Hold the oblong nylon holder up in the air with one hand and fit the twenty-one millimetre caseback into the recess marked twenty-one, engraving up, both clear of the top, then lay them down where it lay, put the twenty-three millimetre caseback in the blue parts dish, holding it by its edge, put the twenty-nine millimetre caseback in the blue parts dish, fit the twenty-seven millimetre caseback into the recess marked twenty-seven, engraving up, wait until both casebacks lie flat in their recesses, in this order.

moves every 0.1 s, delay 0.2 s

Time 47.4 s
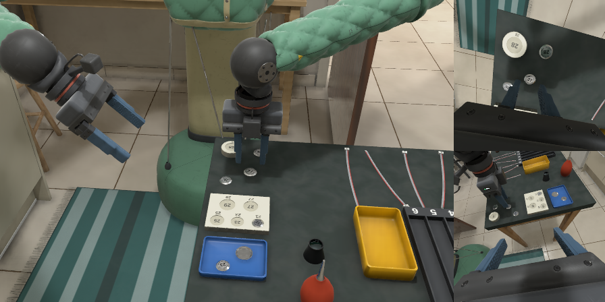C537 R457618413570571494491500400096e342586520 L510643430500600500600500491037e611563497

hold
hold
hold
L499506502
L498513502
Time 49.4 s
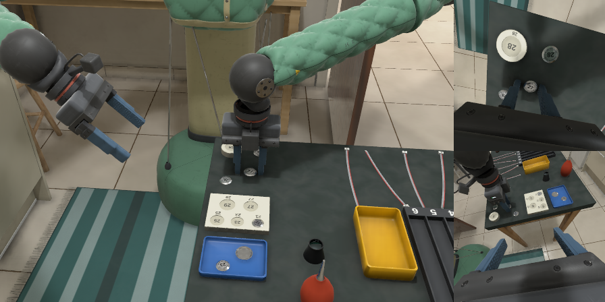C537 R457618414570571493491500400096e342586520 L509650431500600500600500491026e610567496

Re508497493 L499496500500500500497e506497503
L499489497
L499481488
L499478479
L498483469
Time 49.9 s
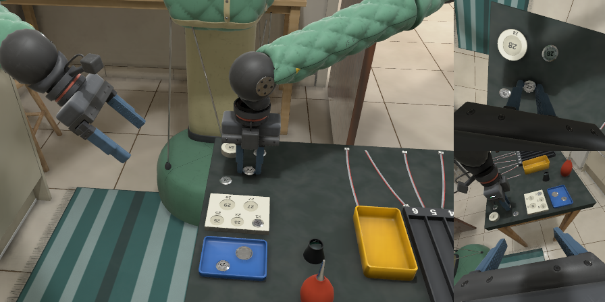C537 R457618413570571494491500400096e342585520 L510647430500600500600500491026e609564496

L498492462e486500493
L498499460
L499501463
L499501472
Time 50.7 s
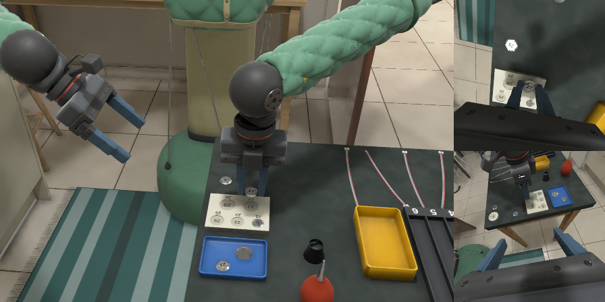C537 R457618413570571494491500400096e342585520 L509642404500600500600500491026e596565490

L498500497
hold
hold
hold
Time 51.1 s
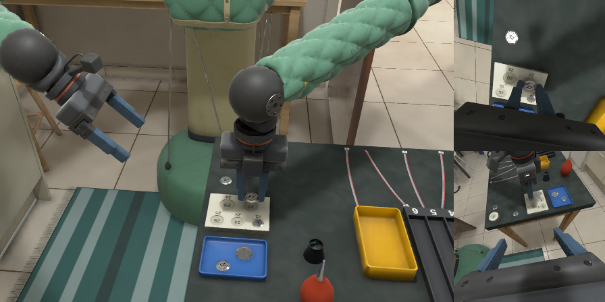C537 R456618414570571493491500400096e342585521 L509642402500600500600500491026e595565489

hold
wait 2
L500500500
hold
L499500501
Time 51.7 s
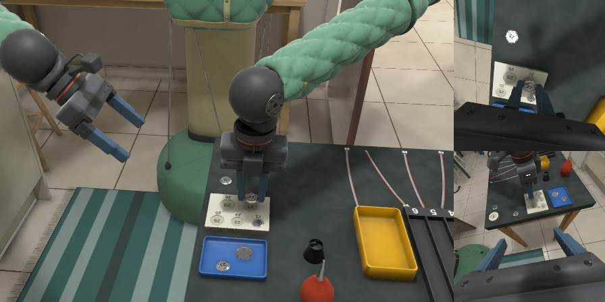C537 R457618413570571493491500400096e342585520 L509642402500600500600500491026e595565489

hold
hold
L499505501
L498509501e503506501
L498510501e504506501
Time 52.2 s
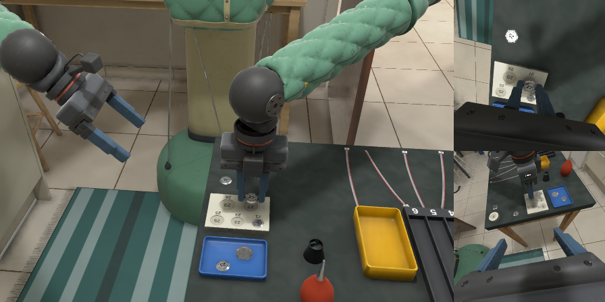C537 R457618414570571493491500400096e342585520 L509643402500600500600500491026e595566489

L499507501e504505501
L500506501
L499503501
L499502501
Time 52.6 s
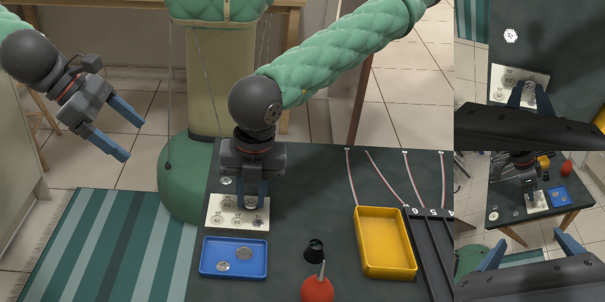C537 R457618413570571493491500400096e342585520 L509646402500600500600500491026e594567489

L499502501
hold
hold
hold
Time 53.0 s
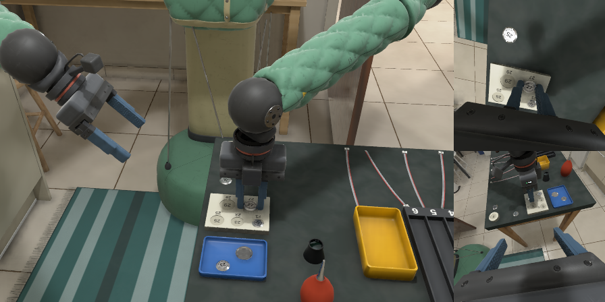C537 R457618414570571493491500400096e342585520 L509647402500600500600500491026e594567489

hold
L500500501500500500506
hold
L499500501
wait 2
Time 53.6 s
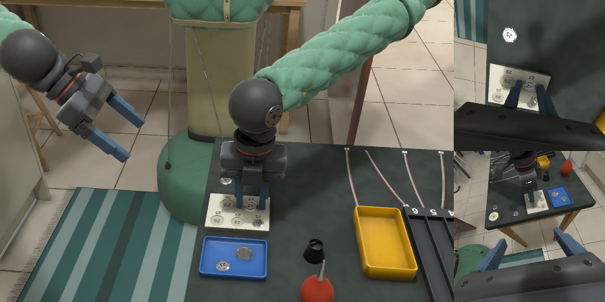C537 R457618413570571493491500400096e342585520 L509647402500600500600500491032e594567489

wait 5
L499500501
hold
hold
L499493501
L499485501500500500540
L500476498500500500540
L500471494500500500540
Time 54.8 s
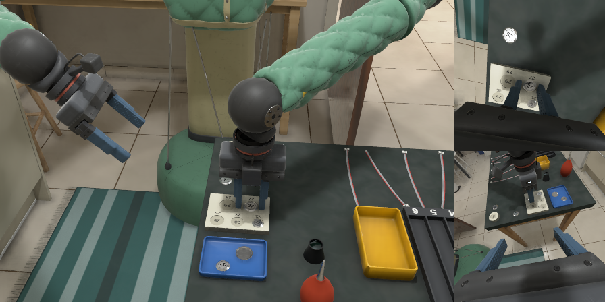C537 R457618413570571493491500400096e342585520 L509644402500600500600500491032e595566489

L502463487500500499540e498485500
L503460482500500499540e496484500
L504458481500500500524e495484499
L503463484
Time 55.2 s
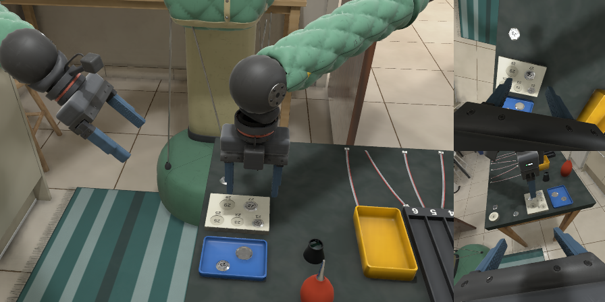C537 R457618414570571493491500400096e342585520 L510630397500600500600500491096e592559489

L502473488
L501484492
L500492496
L500495498
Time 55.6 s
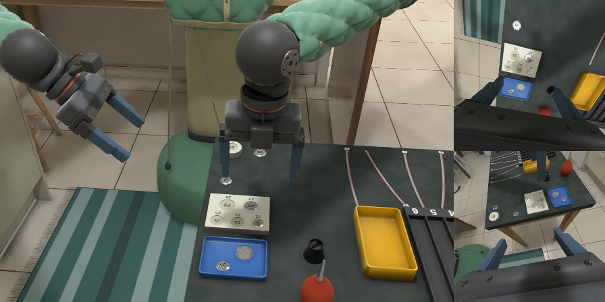C537 R457618414570571493491500400096e342585520 L511619392500600500600500491100e589555488

hold
hold
hold
hold
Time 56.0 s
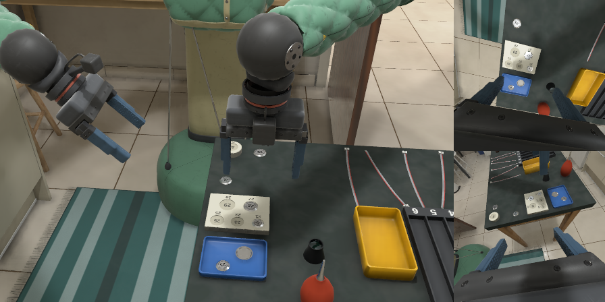C537 R457618413570571493491500400096e342585520 L512617391500600500600500491100e589554488

hold
L498500502
hold
hold
hold
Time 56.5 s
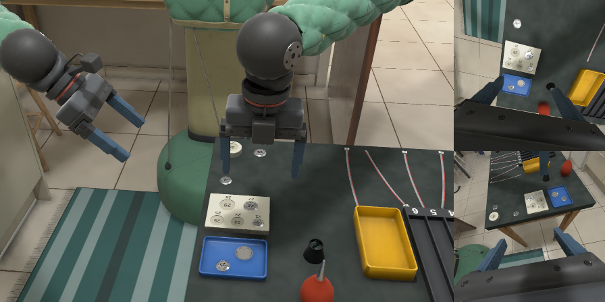C537 R457618414570571493491500400096e342585520 L511617391500600500600500491100e589554488

hold
hold
hold
L499499501
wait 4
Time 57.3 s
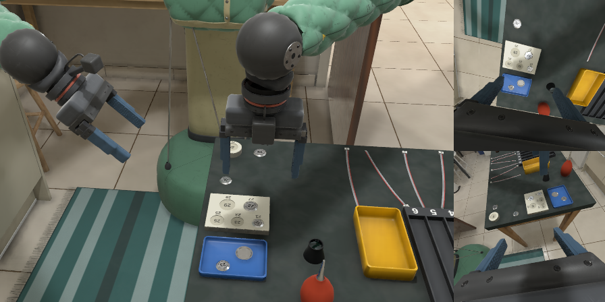C537 R457618413570571493491500400096e342585520 L511617391500600500600500491100e589554488

hold
hold
hold
hold
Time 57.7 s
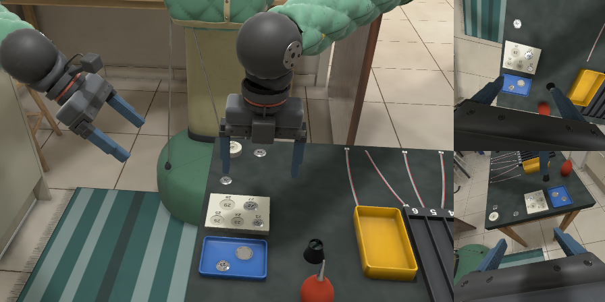C537 R457618413570571493491500400096e342585520 L511617391500600500600500491100e589554488

hold
hold
hold
hold
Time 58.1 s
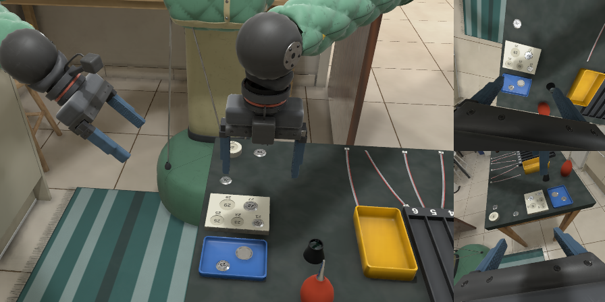C537 R457618413570571493491500400096e342585520 L511617391500600500600500491100e589554488

hold
hold
hold
hold
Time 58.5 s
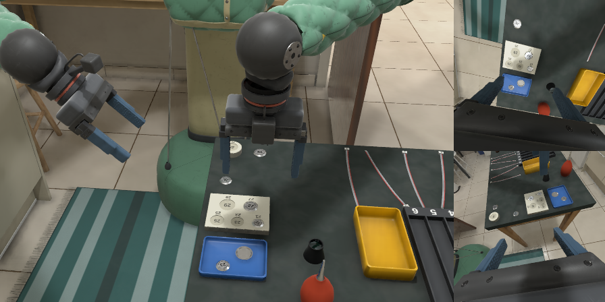C537 R457618413570571493491500400096e342585520 L511617391500600500600500491100e589554488

hold
hold
hold
hold
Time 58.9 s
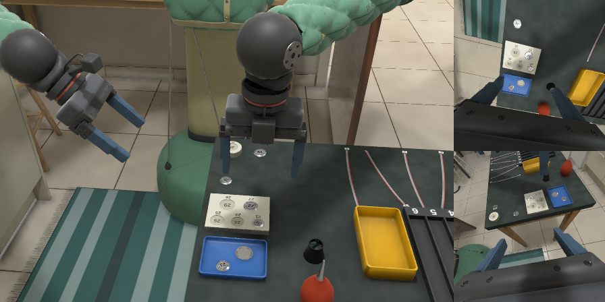C537 R457618413570571493491500400096e342585520 L511617391500600500600500491100e589554488

done
